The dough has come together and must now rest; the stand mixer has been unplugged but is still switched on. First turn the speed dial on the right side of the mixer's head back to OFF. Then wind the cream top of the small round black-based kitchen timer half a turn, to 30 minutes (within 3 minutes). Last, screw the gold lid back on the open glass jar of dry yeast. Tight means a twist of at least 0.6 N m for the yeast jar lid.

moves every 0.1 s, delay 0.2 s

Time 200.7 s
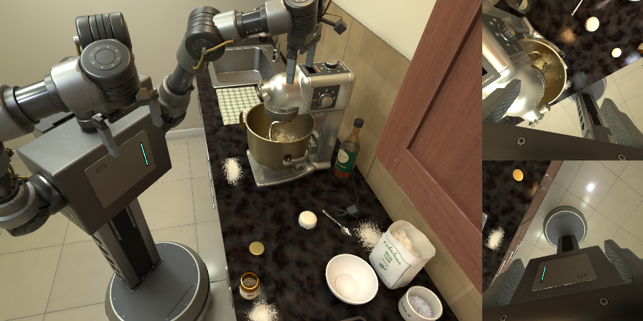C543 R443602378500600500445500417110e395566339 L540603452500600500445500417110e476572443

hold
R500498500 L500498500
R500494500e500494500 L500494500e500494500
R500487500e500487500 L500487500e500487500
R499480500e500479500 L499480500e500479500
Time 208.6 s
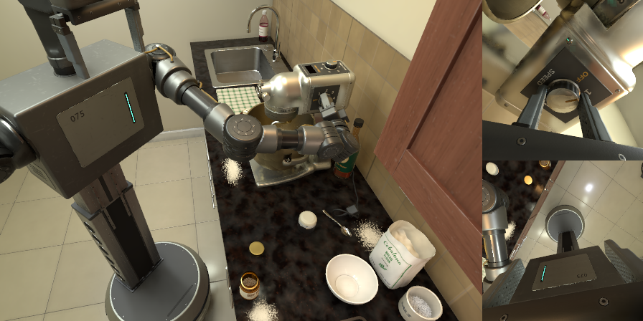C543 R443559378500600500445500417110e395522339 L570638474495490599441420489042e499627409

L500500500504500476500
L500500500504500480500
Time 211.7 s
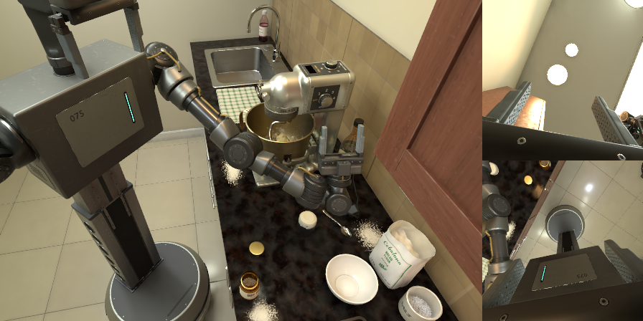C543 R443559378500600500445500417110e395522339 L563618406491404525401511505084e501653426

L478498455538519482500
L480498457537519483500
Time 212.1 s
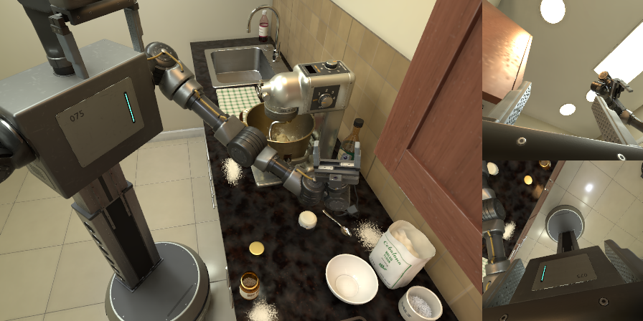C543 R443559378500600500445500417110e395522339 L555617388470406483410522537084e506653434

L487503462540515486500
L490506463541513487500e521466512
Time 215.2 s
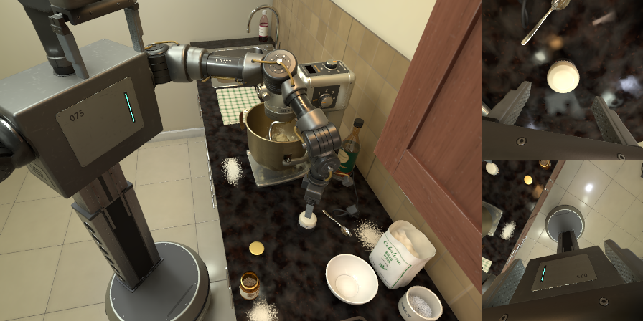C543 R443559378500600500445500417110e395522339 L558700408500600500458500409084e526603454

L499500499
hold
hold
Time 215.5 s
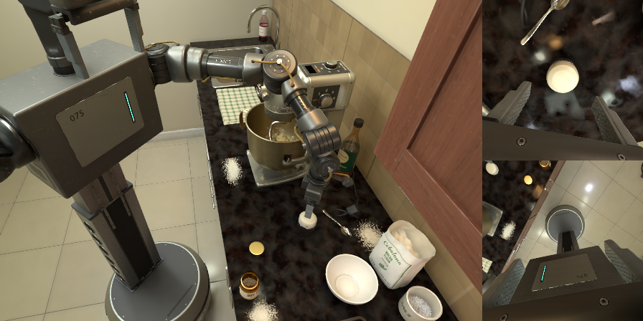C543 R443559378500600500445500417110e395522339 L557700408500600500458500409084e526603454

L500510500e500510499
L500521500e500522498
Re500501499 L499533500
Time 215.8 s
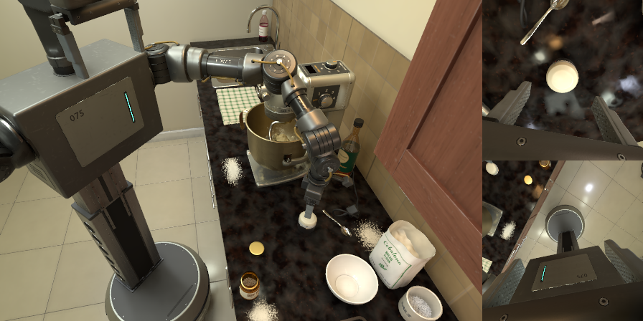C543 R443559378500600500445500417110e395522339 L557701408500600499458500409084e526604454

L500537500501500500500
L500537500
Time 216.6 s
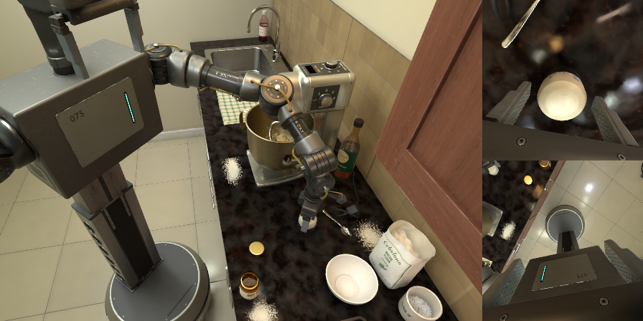C543 R443559378500600500445500417110e395522339 L557721408500600501458500409084e524620449

L500500500500500500464
hold
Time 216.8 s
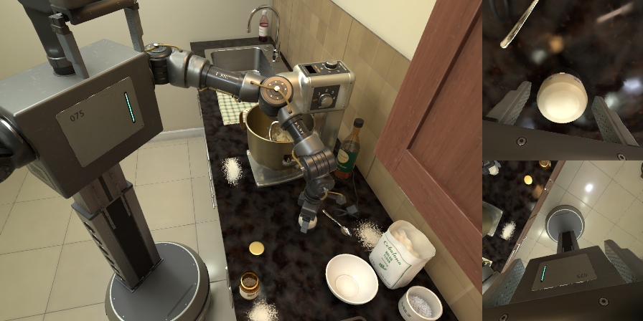C543 R443559378500600500445500417110e395522339 L557721408500600500458500409084e524620449

hold
hold
hold
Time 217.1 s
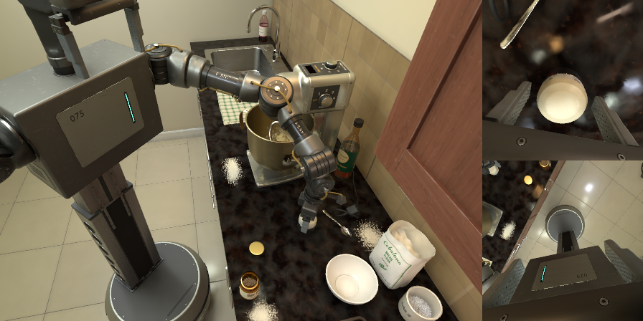C543 R443559378500600500445500417110e395522339 L557721408500600500458500409064e524620449

hold
hold
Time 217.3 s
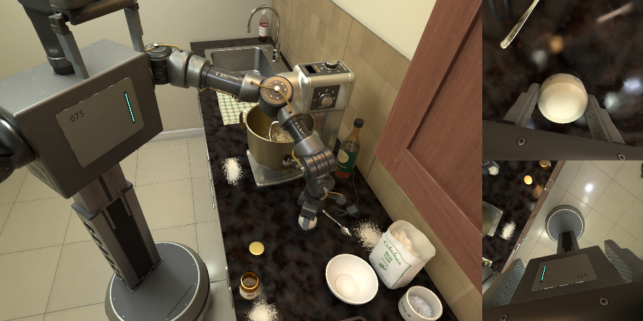C543 R443559378500600500445500417110e395522339 L557721408500600500458500409061e524620449

L500502500
L500504500500502500500
L500505500500512500500
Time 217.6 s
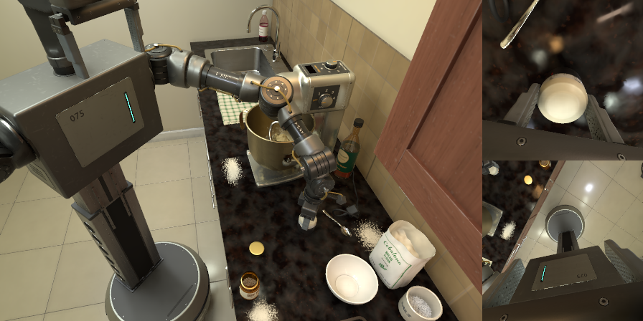C543 R443559378500600500445500417110e395522339 L557721408500600500458500409061e524620449

L500505500500524500500
L500505500500535500500
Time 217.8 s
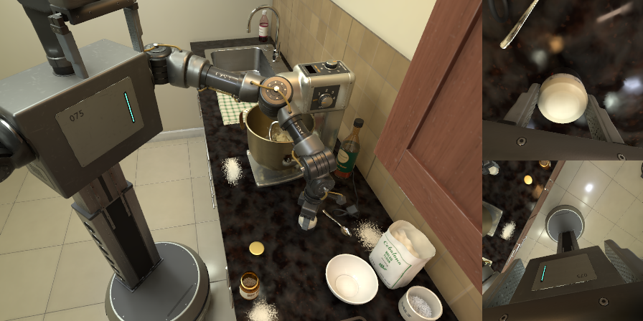C543 R442558378500600500445500417110e395522339 L557721408500600500454500411061e524620448

L500505500500542501500
L500505500500546501500e499500498
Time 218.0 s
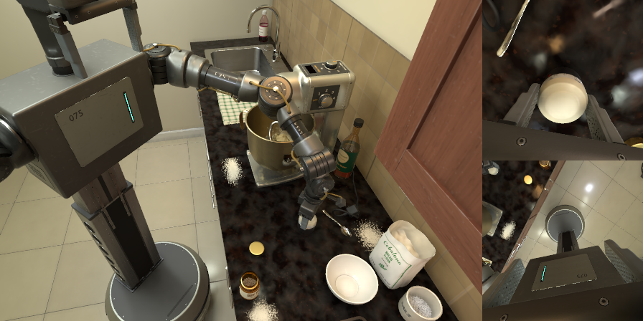C543 R442558378500600500445500417110e395522339 L557721408500600500432500427061e524619448

L500505500500550500500e500504501
L500505500500554500500e500505502
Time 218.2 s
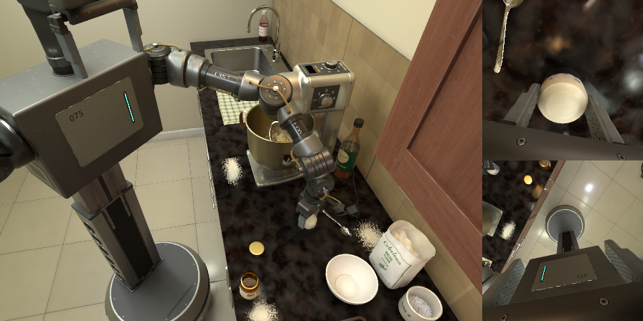C543 R442559378500600500445500417110e395522339 L557721408500600500417500444061e524618447

L500505500500557501500e499503499
L500505500500559501500e498502500
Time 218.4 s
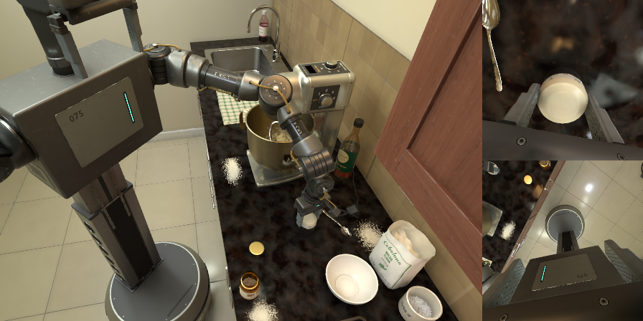C543 R442559378500600500445500417110e395522339 L557721408500600500403500474061e524619448

L500505500500560501500e498503500
L500505500500561501500e499504499
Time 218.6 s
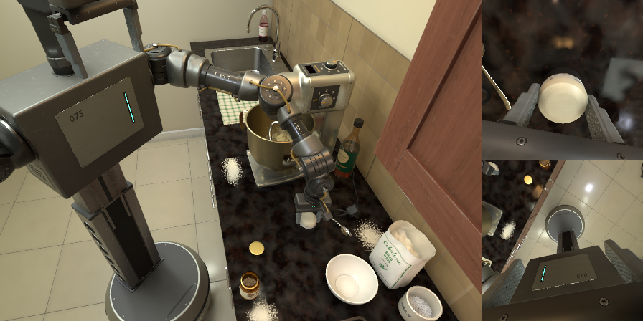C543 R442558378500600500445500417110e395522339 L557721408500600500402500520061e524618448

L500505500500561501500e498503501
L500505500500560500500e500502500
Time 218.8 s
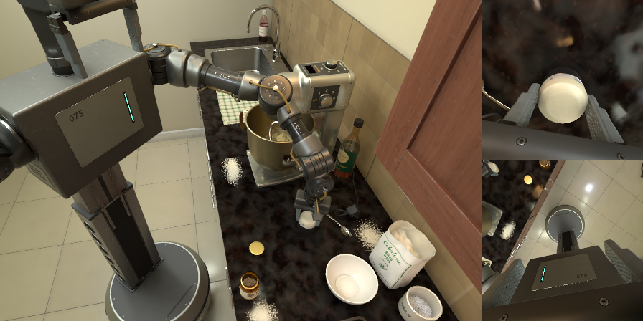C543 R442558378500600500445500417110e395522339 L557721408500600500412500548061e524619448

L500505500500559500500e500502499
L500505500500556501500e499503498
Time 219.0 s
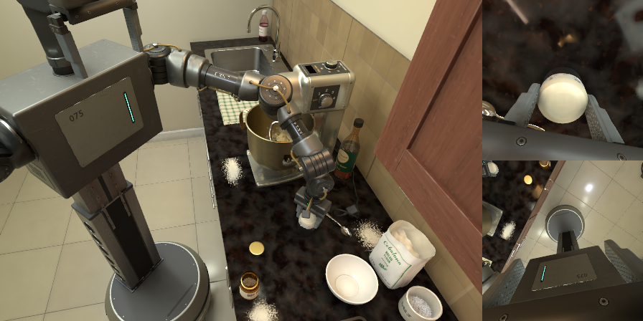C543 R442558378500600500445500417110e395522339 L557721408500600500444500583061e524619448

L500505500500554501500e499503498
L500505500500550500500e500503499
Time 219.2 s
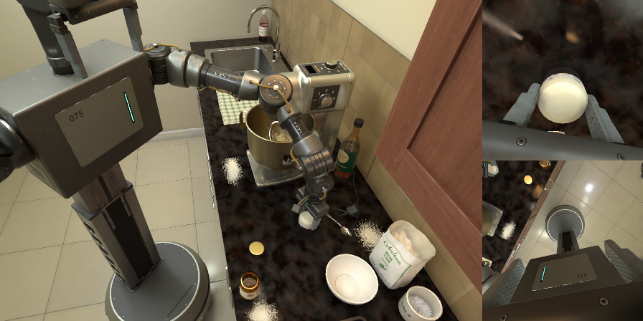C543 R442558378500600500445500417110e395522339 L557721408500600500468500595061e524618448

L500505500500546500500e500502499
L500505500500542500500e500503499
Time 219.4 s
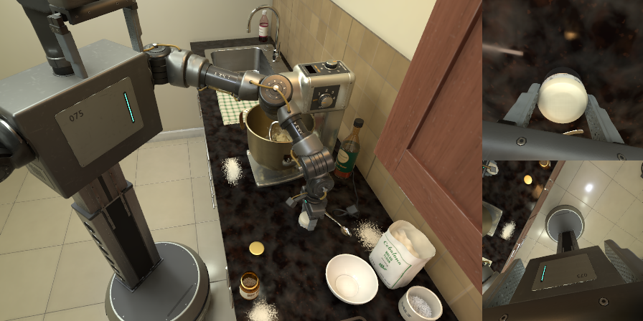C543 R442558378500600500445500417110e395522339 L557721408500600500500500600061e524618448

L500505500501536500500e499504498
L501505500501523500500
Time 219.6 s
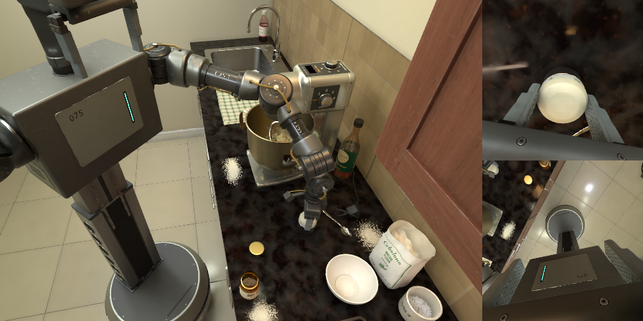C543 R442559378500600500445500417110e395522339 L557721408500600500528500596061e524618448

hold
hold
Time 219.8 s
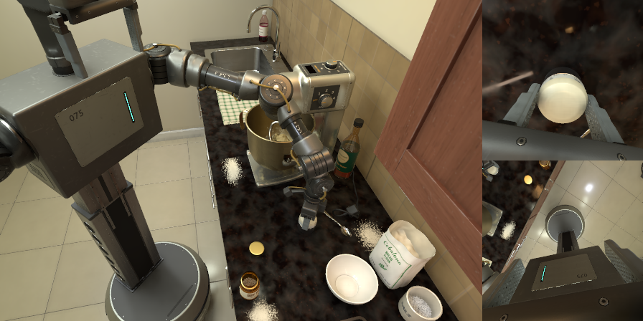C543 R442559378500600500445500417110e395522339 L557721408500600500544500590061e524618448

L500505500
hold
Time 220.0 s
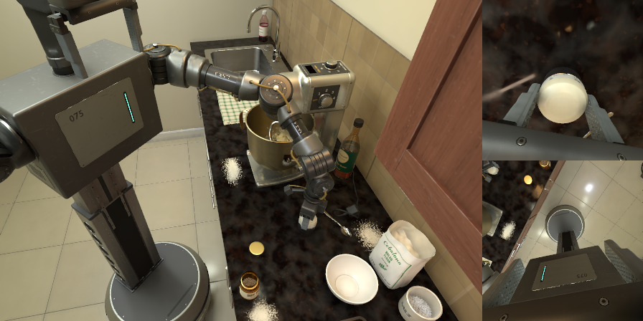C543 R442558378500600500445500417110e395522339 L557721408500600500546500589061e524618448

L500504500
L500501500
L500500500500500500517
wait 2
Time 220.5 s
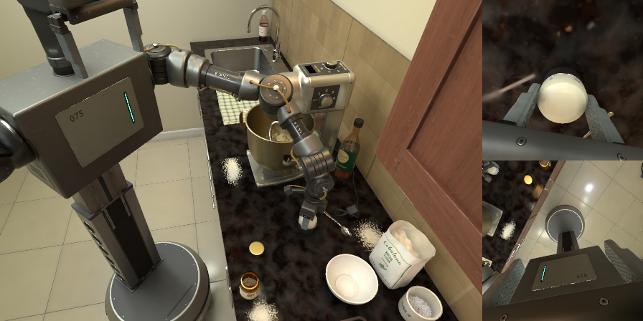C543 R442559378500600500445500417110e395522339 L557721408500600500546500589061e524618449

hold
L499493500
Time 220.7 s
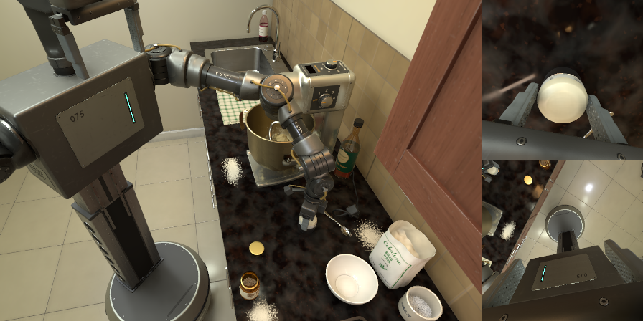C543 R443559378500600500445500417110e395522339 L557721408500600500546500589078e524618449

L499483500
L498471498500493500500
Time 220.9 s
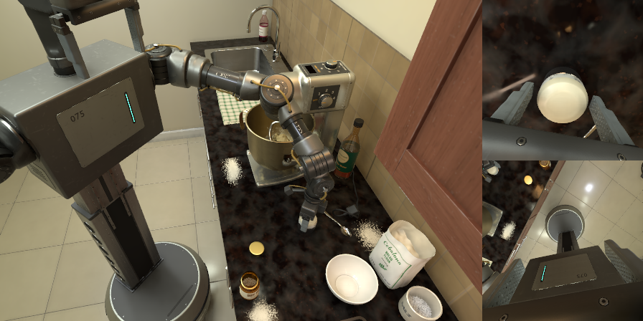C543 R443558378500600500445500417110e395522339 L557721408500600500546500589078e524618449

L493461496500480500500
L481462490500465501500
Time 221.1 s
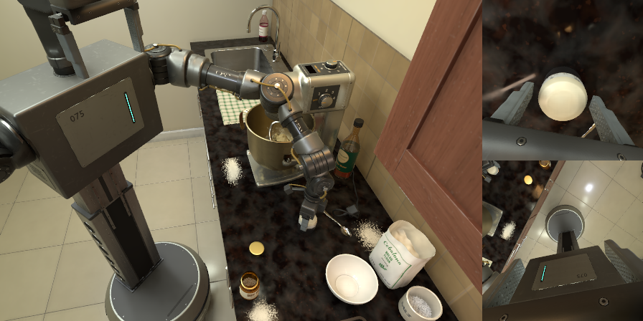C543 R443559378500600500445500417110e395522339 L557716408500600500544500590078e525614450

L465473482500453501500
L452487476501447501500
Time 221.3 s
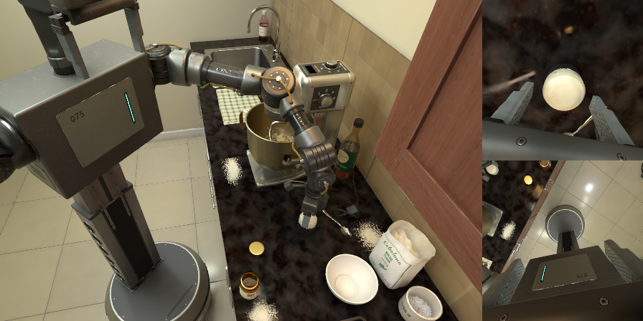C543 R443559378500600500445500417110e395522339 L555708406500600500526500597078e526610453

L446497472501444500500
L445500471501444500494e495506485
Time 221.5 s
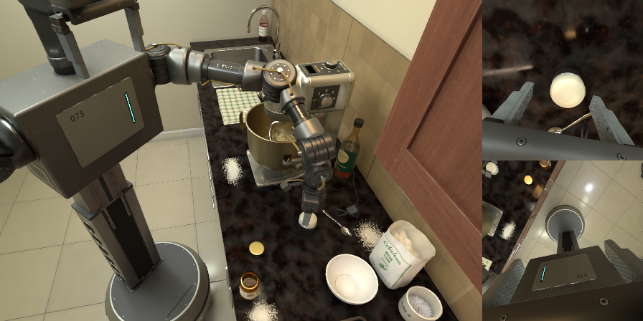C543 R443558378500600500445500417110e395522339 L546705402500600500492500600078e526611453

L445502471500443500500e494498478
L447501473500445501500e493497476
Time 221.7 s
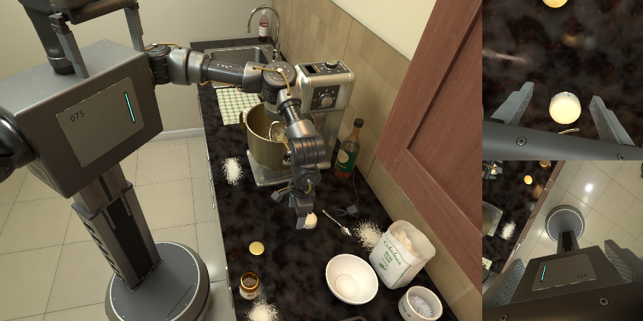C543 R443558378500600500445500417110e395522339 L539705398500600500466500594078e525613451

L451502475500449501500e492504476
L457502478500456501500e492504475
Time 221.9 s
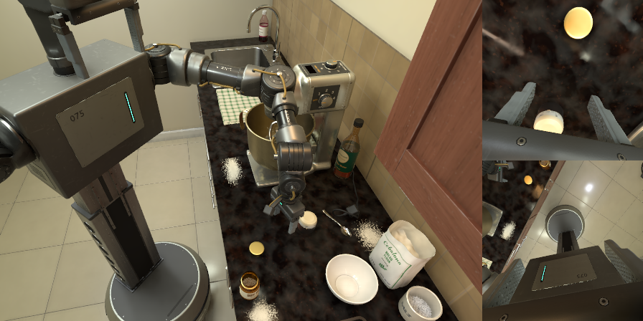C543 R443559378500600500445500417110e395522339 L529705392501600500434500576072e524612446

L466501483500465500500e492500478
L478500489500476500500
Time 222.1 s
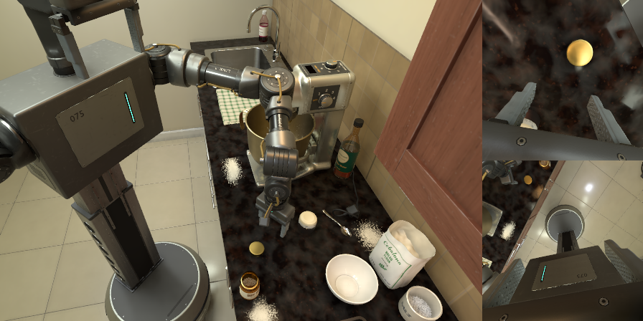C543 R443559378500600500445500417110e395522339 L519706388500600500414500551072e522613442

L489500495
L496502499500496501500
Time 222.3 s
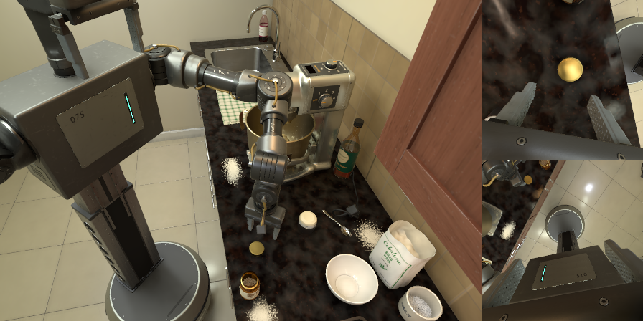C543 R443558378500600500445500417110e395521339 L513706384500600500404500529072e521612439

hold
hold
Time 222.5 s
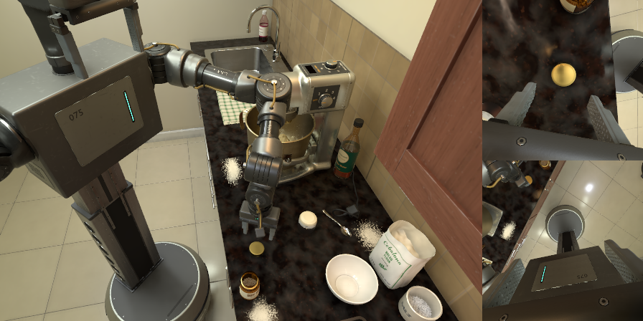C543 R443559378500600500445500417110e396521339 L512706384500600500403500525072e521613438

R505508493505501505490 L500511500
R511518486510503510500 L499523500
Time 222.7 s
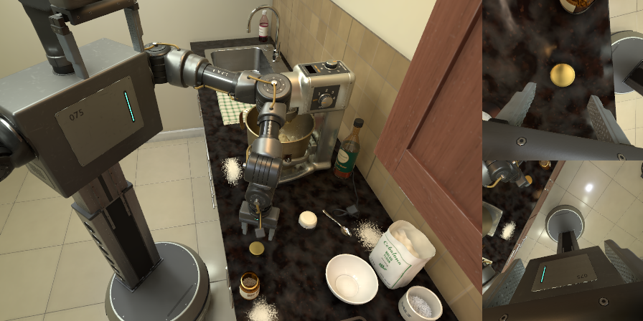C543 R443559378500600500445500417110e395521339 L512706384500600500403500525072e521613438

R518531477517505516500 L500538500
R523539472522505518500e527537458 L502543499
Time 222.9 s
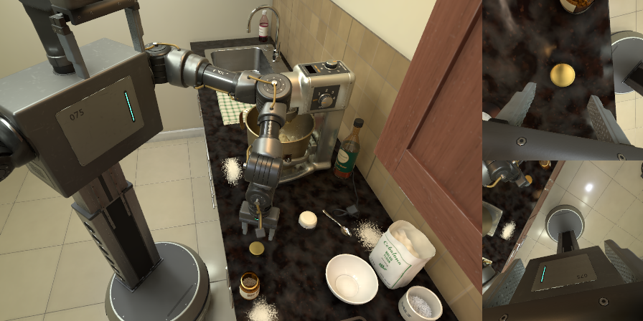C543 R443560377497600503444501417100e399524335 L512708384500600500403500525072e521615438

R524546471526506520500e524541456 L502543500
R522549473528506520500e522546455 L500536499
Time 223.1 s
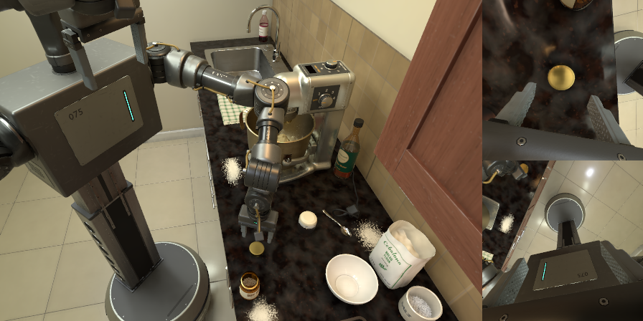C543 R447566373486598515441504419100e404531327 L511715384500600500403500525072e520621437

R517551478529506518500e523552452 L498526500500500499500
R515552480530507516500e521558453 L498518501500500499466
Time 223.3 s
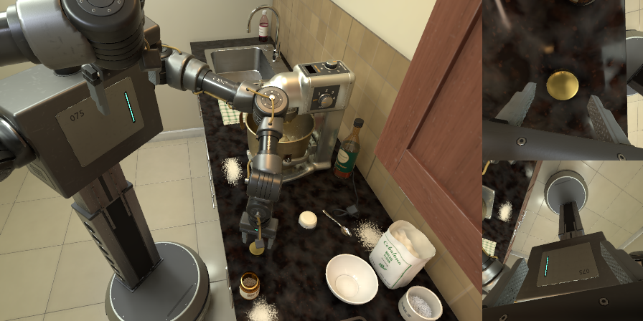C543 R452575367474591532437509423100e409539319 L512724384499600500403499525072e518626436

R515553482530508514500e515557458 L499510501
R516555482531510512500e510559460
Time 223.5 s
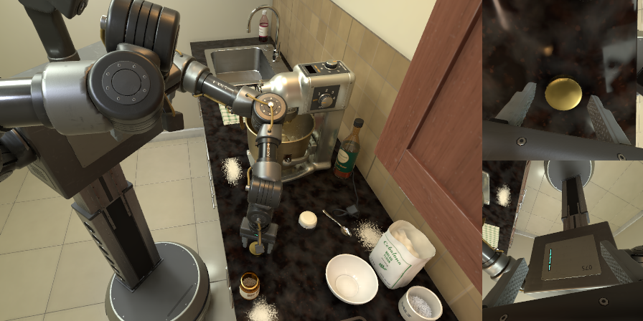C543 R455585363466580549433516428100e413549310 L512728384500600501403500525072e517628435

R515557484531512510500e503557463
R513557486531514507500e499558465
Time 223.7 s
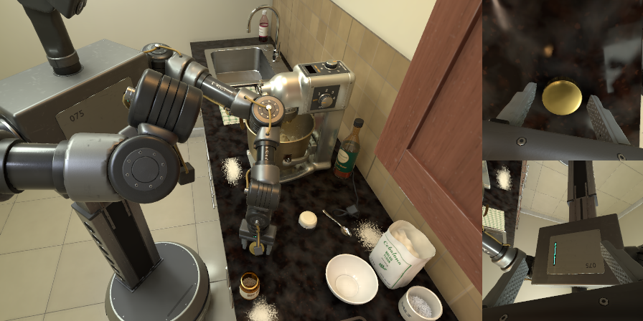C543 R459597359462561569426525438100e415560302 L512730384500600500403500525050e517629435

R511558488530516505500e492558467
R511559488528519503500e487560468
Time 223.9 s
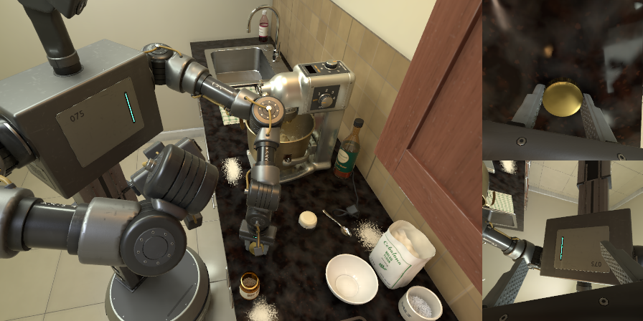C543 R461605357464548580421530447100e415571296 L512730384500600500403500525049e517629436

R511560488526522501500e480560470
R512561488523525499500e473561472 L500498500
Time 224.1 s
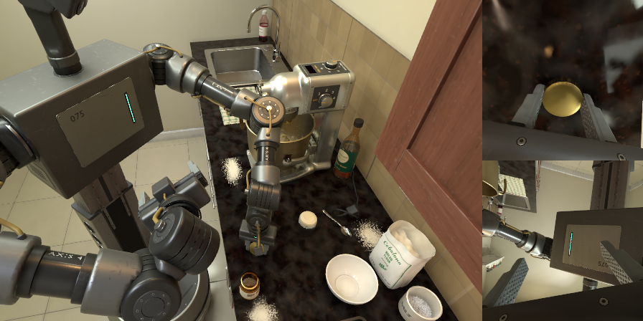C543 R464619354474526593414537466100e413583290 L512730384500600500403500525049e517629436

R512562488520527498500e469563475 L500490500
R512563488516529498500e464564478 L500478500500498500500
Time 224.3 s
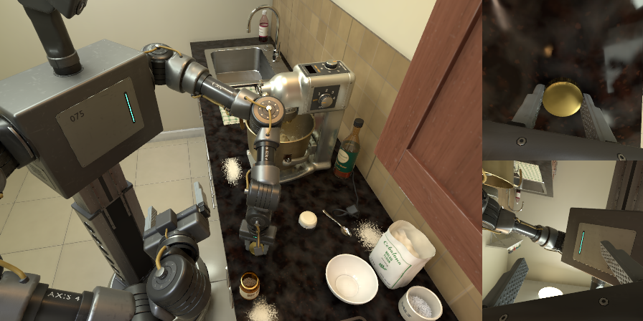C543 R466630352489510599410541486100e409595284 L512730384500600500403500525049e517629436

R512564488511531498500e461561484 L500463500500489500500
R513565488507533499500e457560488 L500453499500478500500
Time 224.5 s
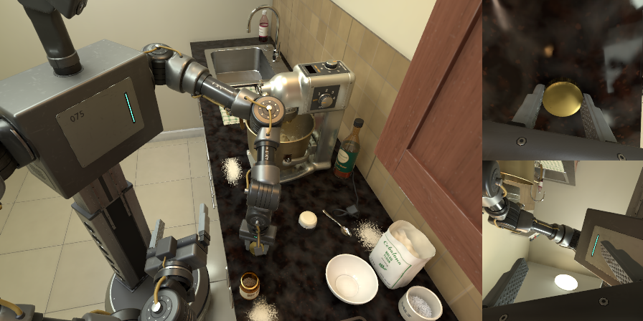C543 R468642349507498600410542508100e403607280 L512727384500600500403500525049e518627436

R515565488503534501500e461555494 L500445496500468500500e506464503
R516567488500534504500 L499443489500462500500e502454491
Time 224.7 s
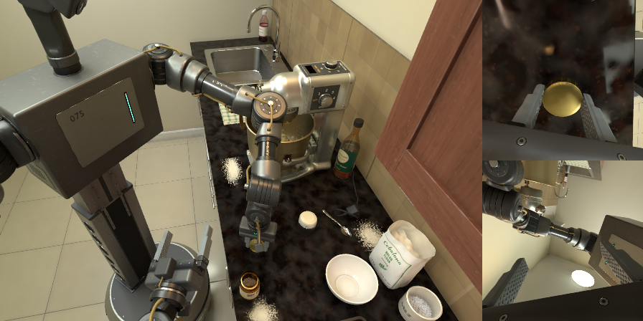C543 R471655347528493596414542528100e395619278 L512718384500600500401500513049e520622438

R519568487498533508500e485525501 L498448475500459501500e493449476
R521568488498531511500e491538509 L497459460500459501500e483460463
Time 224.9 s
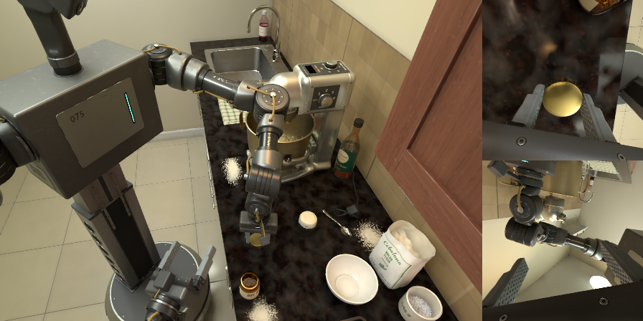C543 R474667345548493587421540547100e389629277 L512707382501600500401501489049e520614437

R525567490500530515500e495541513 L498475447500459501500e474481452
R526568492503529519500e498542516 L498488441500460500500e466496446
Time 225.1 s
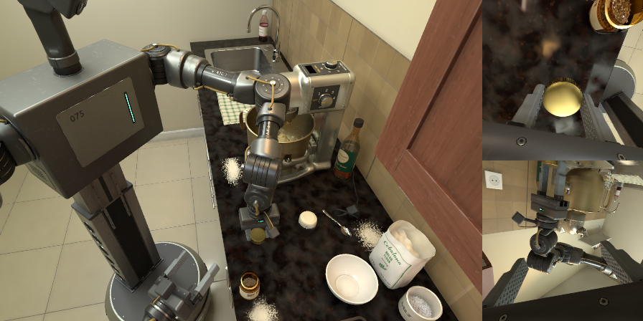C543 R477680343565498576430536561100e388635279 L511699376500600500407500463049e518606431

R525564495506528521500e506536518 L498497441500462500500e460503445
R522558498509525522500e509533519 L498500447500467499500
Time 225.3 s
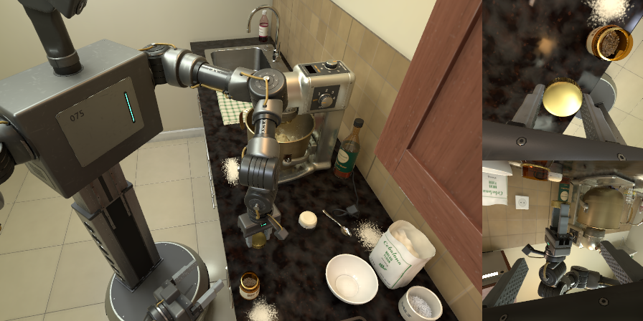C543 R482693341578505563439527574100e387643282 L511696365499600500420500440049e512605421

R517547503511520519500e509528518 L498501458500473499500
R513535504510515515500 L498501469499480499500
